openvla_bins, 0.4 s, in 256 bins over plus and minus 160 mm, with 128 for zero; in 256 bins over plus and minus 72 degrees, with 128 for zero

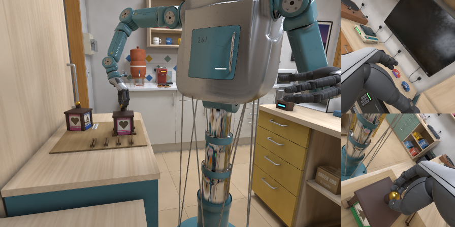R -241 -45 1034, -1 97 25, 60 20 -77, 15, tips 12 31 123, 24 60 125, 7 63 125. L 255 -63 445, -91 4 40, 36 -39 85, 96, tips 15 12 123, 21 -106 124, 4 -106 125. Base. Camera 375, 1 -97 -25

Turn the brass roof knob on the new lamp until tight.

128 126 126 128 111 124 5 120 115 132 129 135 130 129 135 130 128 128 128 128 128 128 255 128 128 128 128 128 128 128 128 128 128 128 128
